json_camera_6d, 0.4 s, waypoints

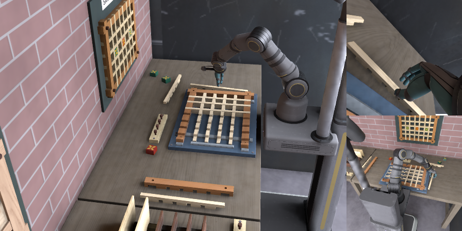R 243 -173 2193, 3 84 53, 28 -52 81, 20, tips 13 23 104, 18 56 105, 3 56 105. Base. Camera 1072, -2 -84 -54
{"arm": {"position": [0.243, -0.173, 2.193], "rotation": [-0.959, -0.128, 0.252, 0.281, -0.520, 0.806], "gripper": 0.020, "thumb": [0.013, 0.023, 0.104], "index": [0.018, 0.056, 0.105], "middle": [0.003, 0.056, 0.105]}, "base": [0.000, 0.000, 0.000]}

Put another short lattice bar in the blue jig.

{"arm": {"position": [0.243, -0.156, 2.203], "rotation": [-0.957, -0.143, 0.252, 0.290, -0.523, 0.802], "gripper": 0.020, "thumb": [0.013, 0.024, 0.104], "index": [0.018, 0.055, 0.105], "middle": [0.003, 0.055, 0.105]}, "base": [0.000, 0.000, 0.000]}
